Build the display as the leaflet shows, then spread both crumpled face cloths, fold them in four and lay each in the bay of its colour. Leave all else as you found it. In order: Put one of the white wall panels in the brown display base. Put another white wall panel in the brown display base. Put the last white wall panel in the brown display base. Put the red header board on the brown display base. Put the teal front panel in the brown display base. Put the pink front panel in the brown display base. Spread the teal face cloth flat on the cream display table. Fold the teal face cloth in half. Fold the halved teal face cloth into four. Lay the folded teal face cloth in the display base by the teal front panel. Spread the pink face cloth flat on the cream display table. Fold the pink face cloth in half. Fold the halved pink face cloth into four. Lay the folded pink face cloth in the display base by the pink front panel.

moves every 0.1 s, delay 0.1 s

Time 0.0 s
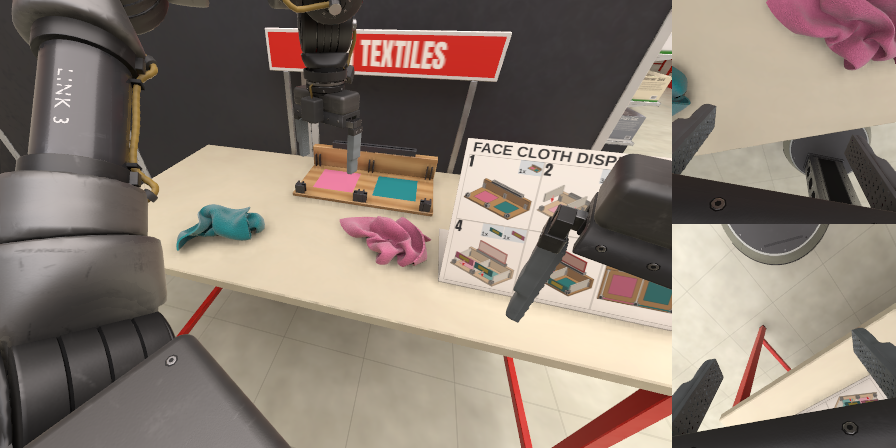C537 R551546273500600500423500564110e589468217 L499557375500600500577500436110e448487340 E540538

hold
R500499500 L500499500
R500496500e500496500 L500495500e500496500
R500491500e500491500 L500491500e500491500
R500486500e500486500 L500486499e500486500
R500482499e500482500 L500482499e500482500
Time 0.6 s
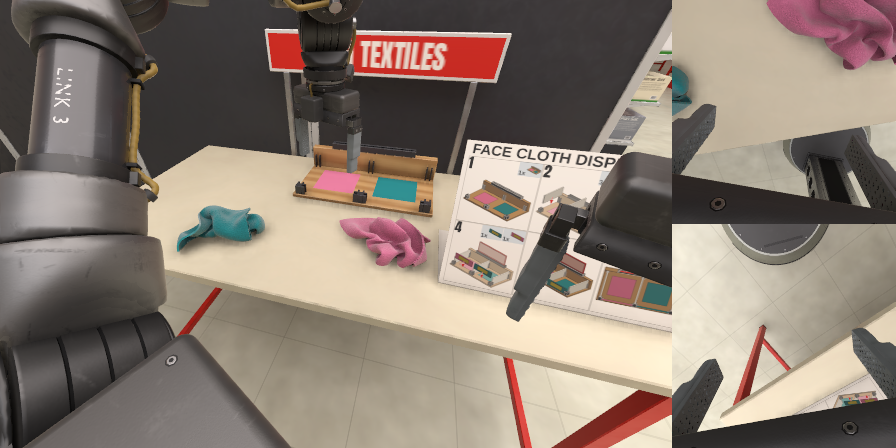C537 R551546273500600500423500564110e588468216 L499557375500600500577500436110e448487339 E540538

R500478499e500479500 L500478500e500479500
R500474500e499477499 L500474500e501476499
R500474500e498477498 L500474500e501476498
R500475500e498477498 L500475499e501476498
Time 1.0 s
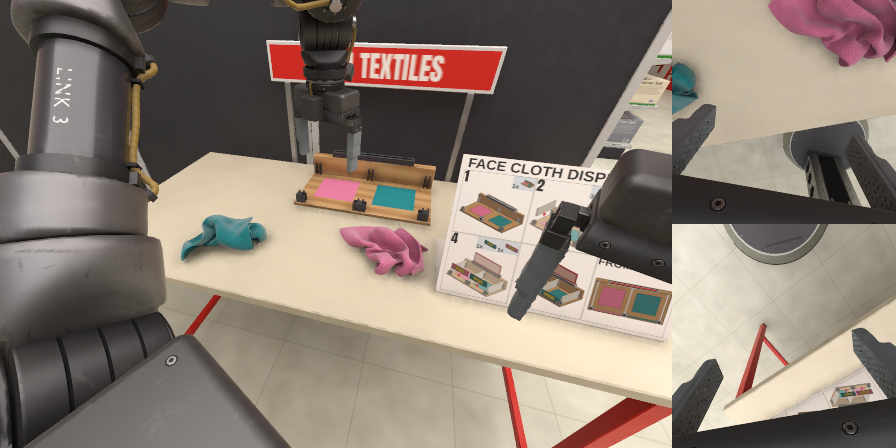C537 R551545273500600500423500564110e588468216 L499556375500600500577500436110e448487339 E540538

R500478499e499478500 L500477500e501478500
R500478500e500478500 L500478500e500478500
R500478500e500478500 L500478500e500478500
R500479500e501479501 L500479500e500479501
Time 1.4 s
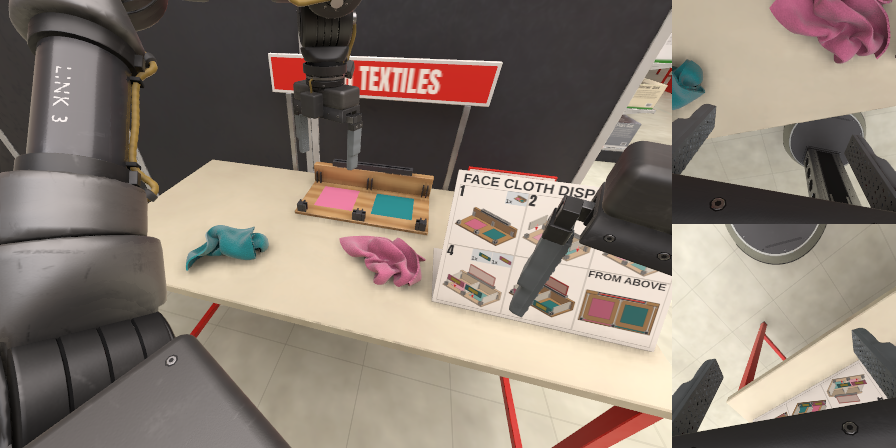C537 R551545273500600500423500564110e588467216 L499555375500600500577500436110e448485339 E540538

R500479500e500478500 L500478500e500479500
R500479500e500478500 L500479500e500478500
R500479500e500478500 L500479500e500478500
R500478499e501479500 L500478499e500479500
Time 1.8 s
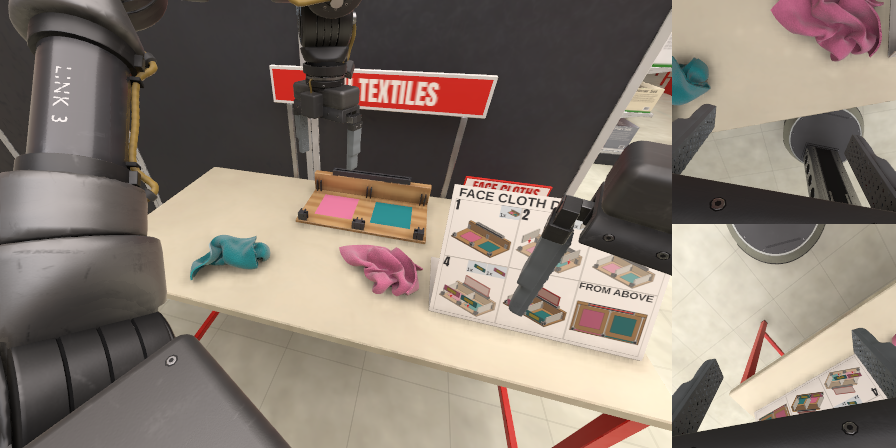C537 R551545273500600500423500564110e588468216 L499556375500600500577500436110e448486339 E540538

R500478499e500478500 L500478500e500479500
R500479500e500478500 L500479500e500479500
R500479500e500478501 L500479500e500479501
R500478500e500478500 L500478500e500478500
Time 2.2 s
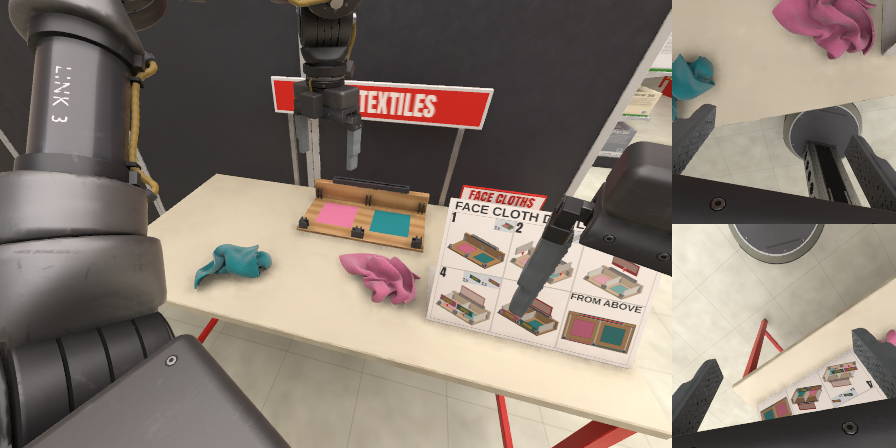C537 R551545273500600500423500564110e588468216 L499556375500600500577500436110e448486339 E540538

R500477500e500478500 L500477500e500477499
R500478500e500478500 L500478499e500478500
R500478499e500478500 L501478499e500478500
R500478499e500478500 L500478500e500478500
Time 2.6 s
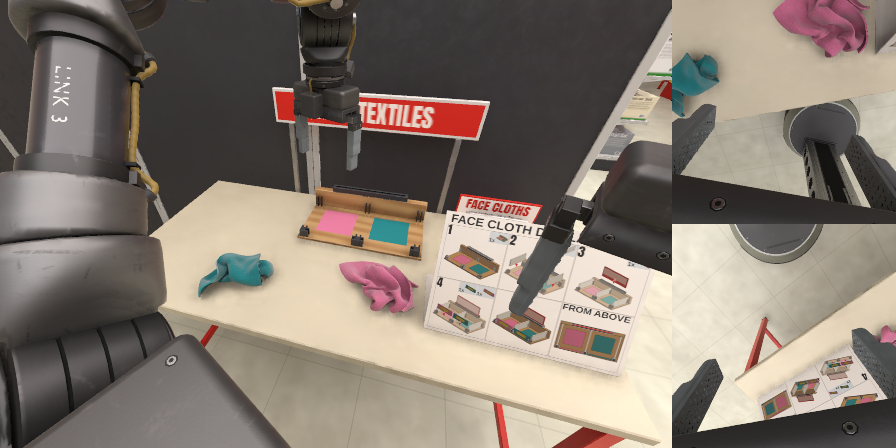C537 R551545273500600500423500564110e588468216 L499556375500600500577500436110e448486339 E540538

R500478500e500478500 L500478500e500478500
R500478500e500478500 L500477500e500478500
R500479500e501478501 L500478500e500478501
R500478500e501478501 L500478500e500478501
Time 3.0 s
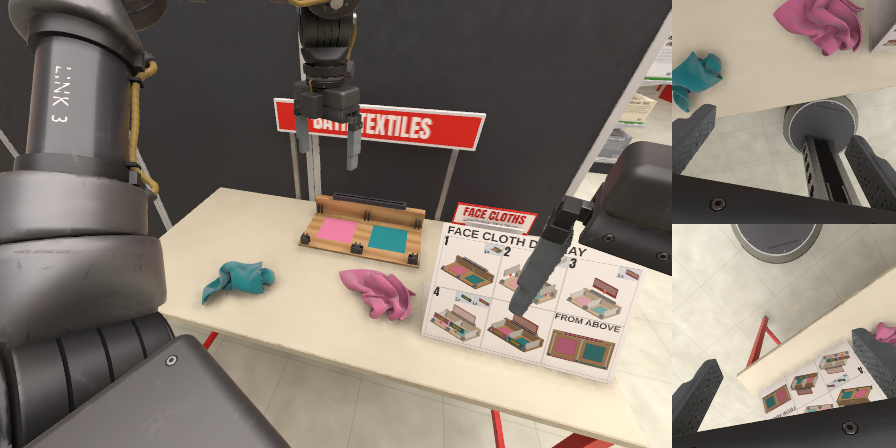C537 R551545273500600500423500564110e588468216 L499556375500600500577500436110e448486339 E540538

R500477500e500478500 L500478499e500478500
R500477500e500478499 L500478499e500478500
R500480499e500479500 L500479500e500479500
R500482499e502479501 L500482500e499480502
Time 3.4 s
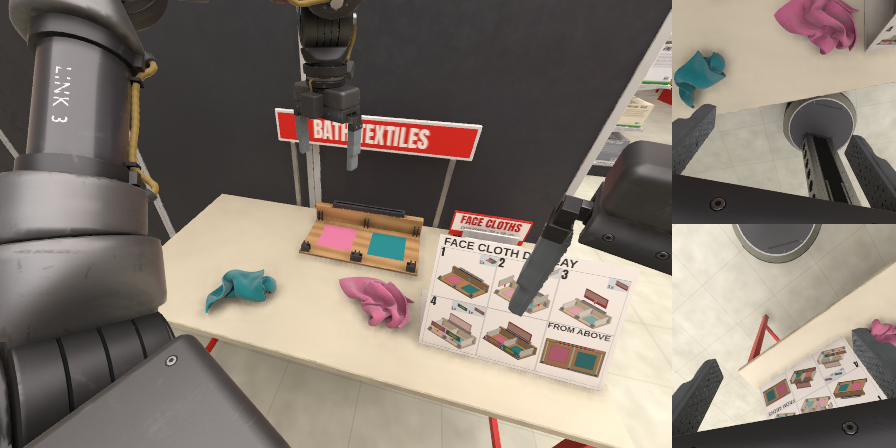C537 R551545273500600500423500564110e588468216 L499556375500600500577500436110e448486339 E540538

R500486500e503482503 L500486500e498483503
R500491500e502488502 L500491500e498488502
hold
hold
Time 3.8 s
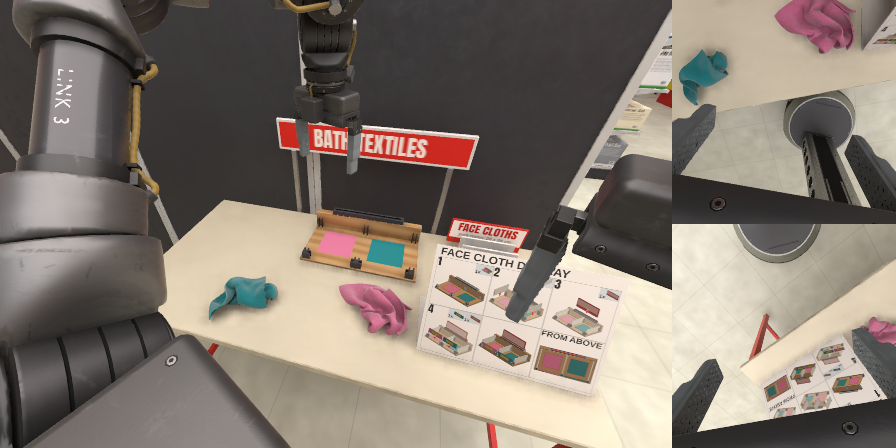C537 R551547273500600500423500564110e589469217 L499558375500600500577500436110e448487340 E540537

hold
R500498500
hold
hold
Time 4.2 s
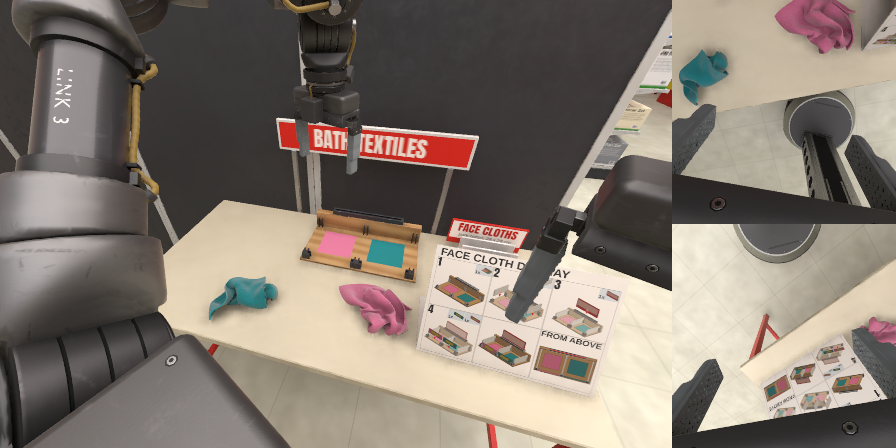C537 R551546273500600500423500564110e589468216 L499557375500600500577500436110e448487340 E540538

B500500502
B501500509
B503500520
B504500532
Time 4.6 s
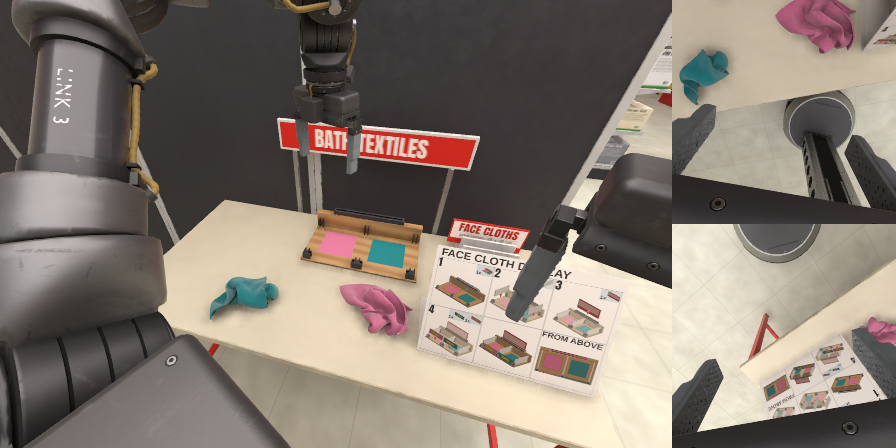C537 R551546273500600500423500564110e588468217 L499557375500600500577500436110e447487340 E540538

L498500501 B505500542
B506500551
R498500501 B507500560
L499500500 B508501567
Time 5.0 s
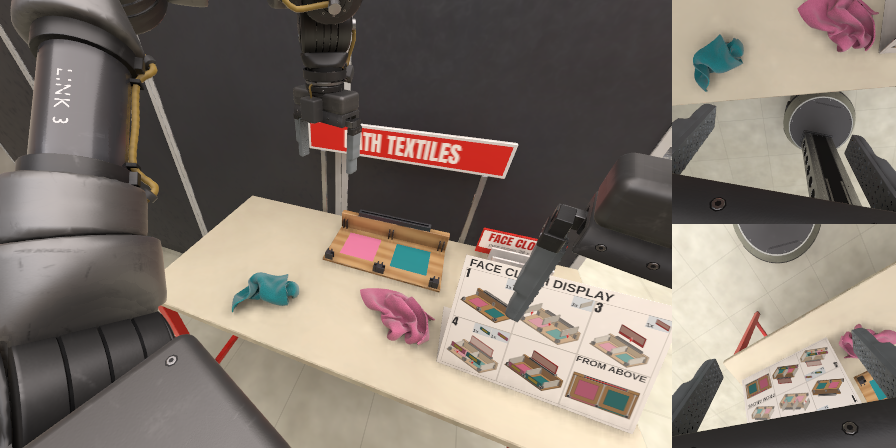C537 R551546273500600500423500564110e588468219 L499557375500600500577500436110e445487339 E540538

B509501575
L499500500 B510501578
B510501581
L498500500 B510501581
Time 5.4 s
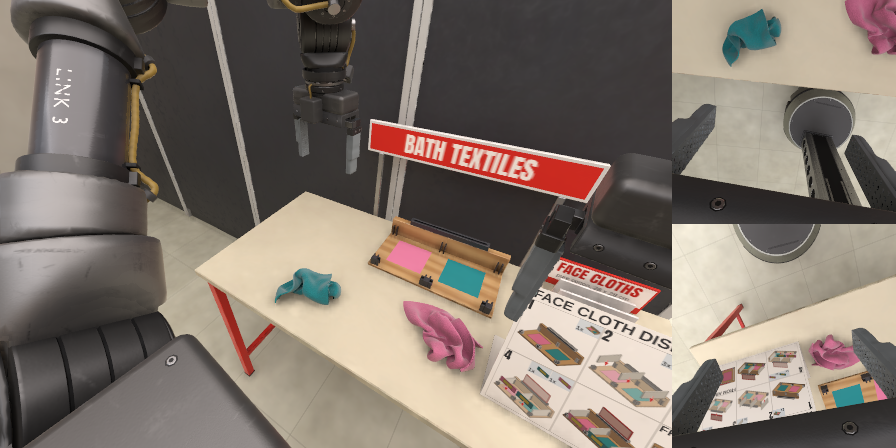C537 R551546273500600500423500564110e588468217 L499557375500600500577500436110e447487340 E540538

B510501583
B510501581
L500499499 B509501578
B509501572
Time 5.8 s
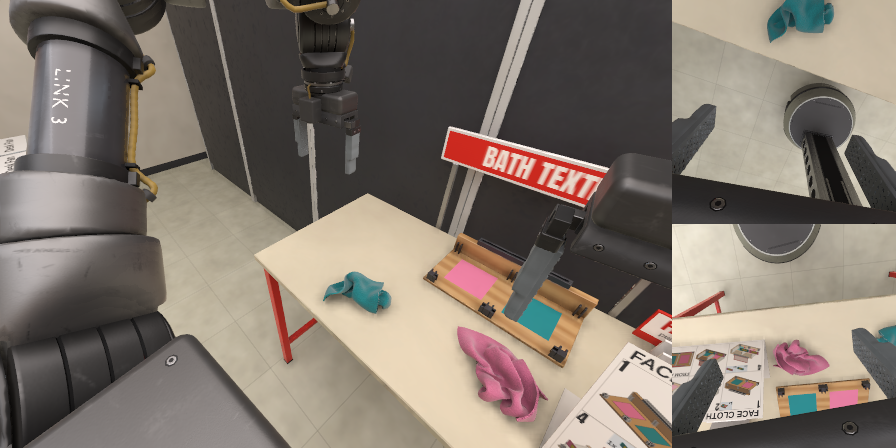C537 R551546273500600500423500564110e588468217 L498557375500600500577500436110e447487339 E540538

B508501564
B507500557
L502499499 B506500548
B505500539
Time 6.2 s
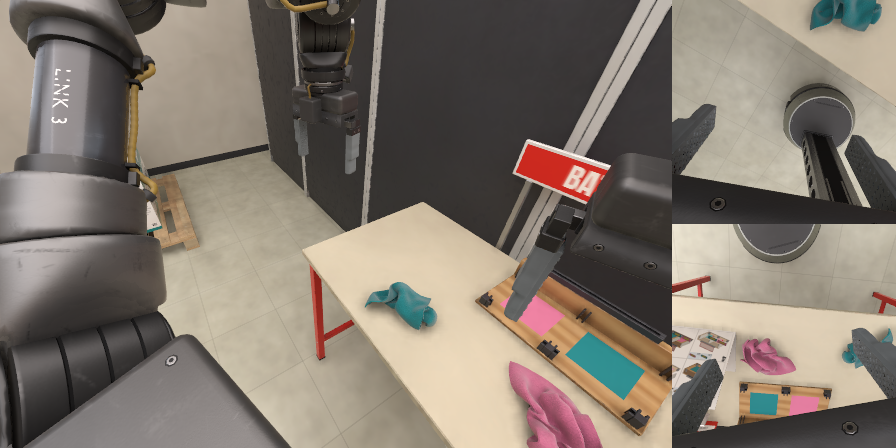C537 R551546273500600500423500564110e588468216 L499557375500600500577500436110e447487339 E540538

B503500528
L501500499 B502500516
R501500498 L502500499 B502500507
B508500501
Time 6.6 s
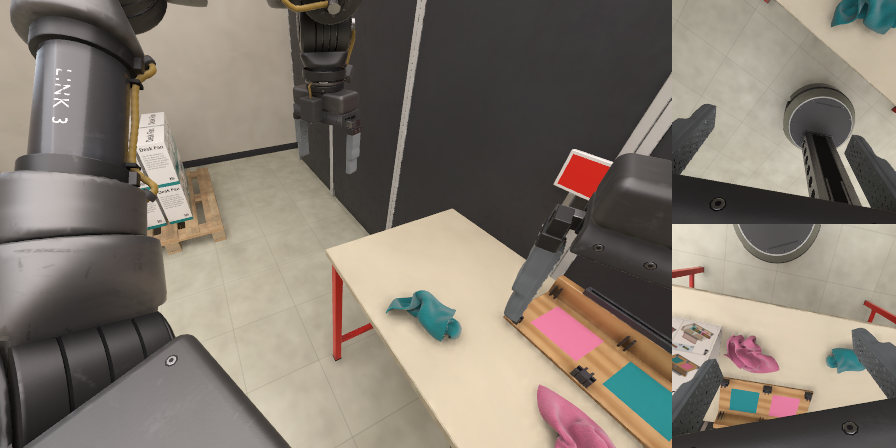C537 R551546273500600500423500564110e589468216 L499557375500600500577500436110e447487339 E540538

R502500499 B518500499
R503500502 B531500498
B542500498
B553500498
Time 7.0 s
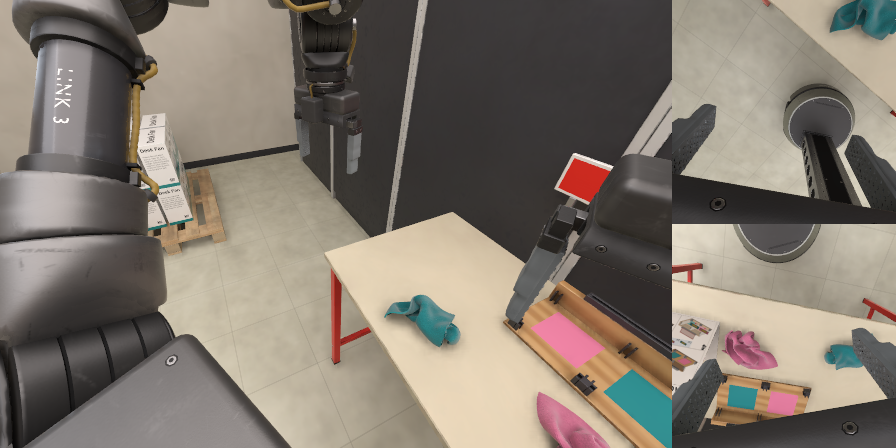C537 R551546273500600501423500564110e590469218 L499557376501600500577500436110e449487341 E540538

B559500498
B565500498
B567500498
B567500498
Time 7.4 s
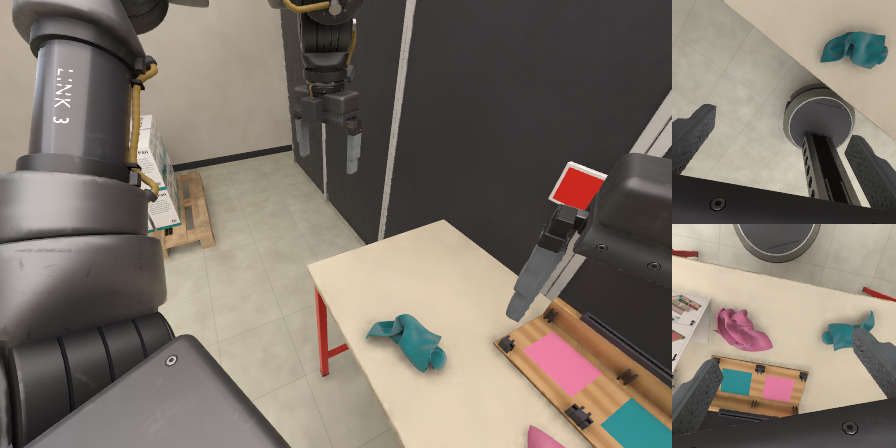C537 R551546273500600500423500564110e588468216 L499558375500600500577500436110e448487339 E540538

B566500498
B562500498
B555500498
B547500499
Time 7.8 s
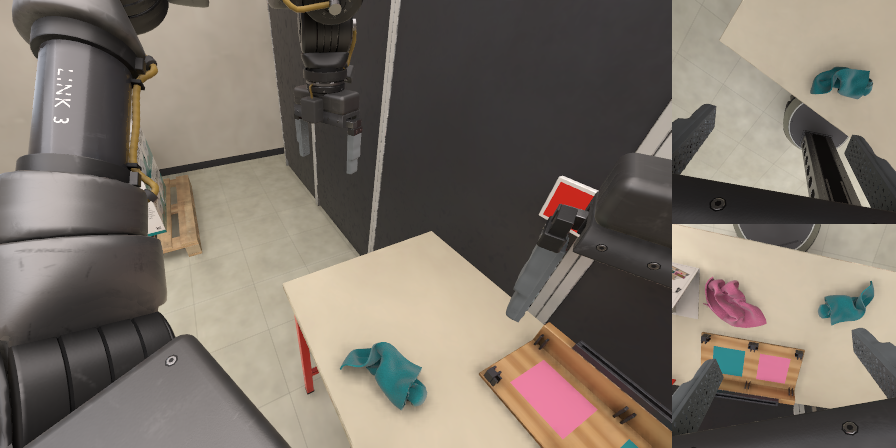C537 R551546273500600500423500564110e588468216 L499558375500600500577500436110e447487339 E540538

B537500499
B525500499
B512500500
hold
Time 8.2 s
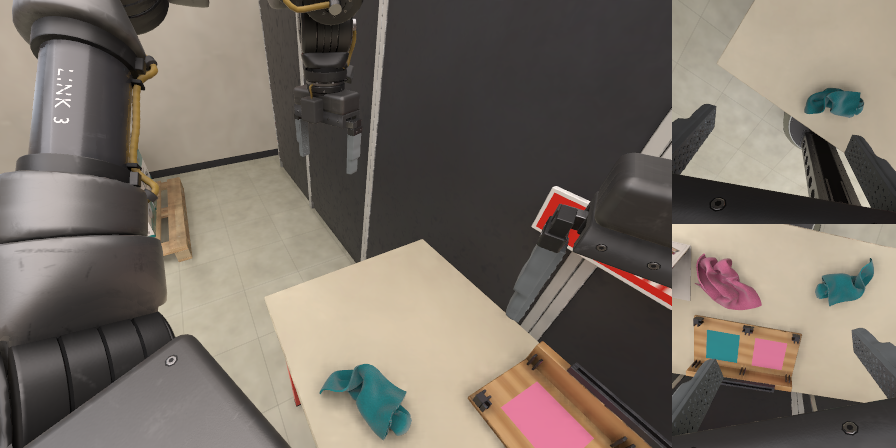C537 R551547273500600500423500564110e588468215 L499558375500600500577500436110e447487338 E540537

hold
hold
hold
hold
